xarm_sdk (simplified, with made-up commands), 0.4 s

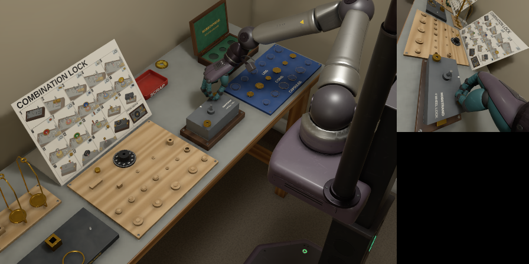R 511 -137 85, -1 1 -100, 62 79 0, 0, tips 27 47 120, 23 57 125, 6 61 125, -10 43 56, -22 42 51. Base. Camera -230 985 1272, 41 -57 -71, -81 -59 0
arm.set_servo_cartesian([511.1, -137.3, 84.5, 179.9, -0.6, 141.9])
arm.set_gripper_position(0)
arm.move_thumb(27.3, 47.2, 119.7)
arm.move_index(23.1, 56.9, 125.1)
arm.move_middle(6.0, 61.0, 125.3)
arm.move_ring(-9.9, 42.5, 55.9)
arm.move_little(-22.1, 42.0, 50.8)
base.move(0.0, 0.0, 0.0)

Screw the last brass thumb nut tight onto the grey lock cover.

arm.set_servo_cartesian([512.1, -142.4, 84.0, 180.1, 0.1, 139.2])
arm.set_gripper_position(42)
arm.move_thumb(15.8, 38.1, 122.7)
arm.move_index(23.3, 56.2, 124.3)
arm.move_middle(5.8, 58.7, 124.1)
arm.move_ring(-9.9, 42.0, 58.5)
arm.move_little(-21.5, 40.6, 53.8)
base.move(-0.1, 0.0, 0.0)
